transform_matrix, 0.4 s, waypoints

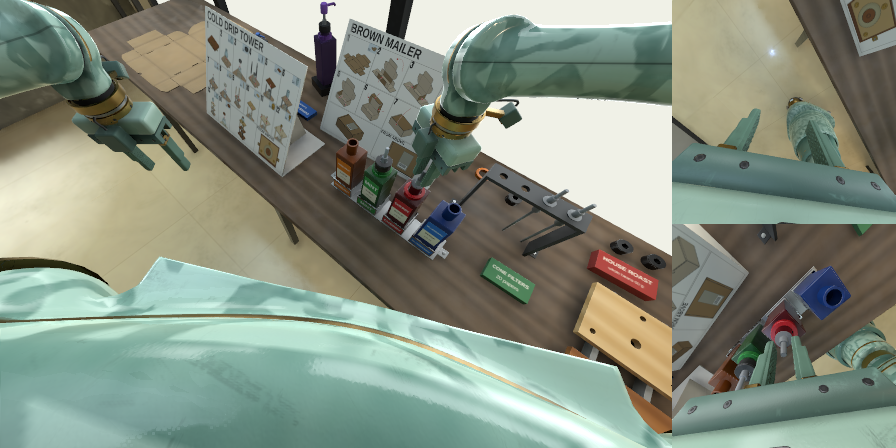R 437 -93 205, 0 0 -100, -86 -51 0, 22. L 343 420 212, 0 -1 -100, 22 -98 1, 64. Base. Camera 120 14 568, 42 10 -90, 22 -97 0
right matrix: 0.510 -0.860 0.002 0.437 -0.860 -0.510 -0.005 -0.093 0.005 0.001 -1.000 0.205; gripper: 0.022
left matrix: 0.976 0.216 0.000 0.343 0.216 -0.976 -0.005 0.420 -0.001 0.005 -1.000 0.212; gripper: 0.064
base: 0.000 0.000 0.000

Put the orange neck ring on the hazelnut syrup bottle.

right matrix: 0.510 -0.860 0.004 0.437 -0.860 -0.510 -0.003 -0.094 0.005 -0.001 -1.000 0.210
left matrix: 0.976 0.216 -0.001 0.343 0.216 -0.976 -0.005 0.420 -0.002 0.005 -1.000 0.212
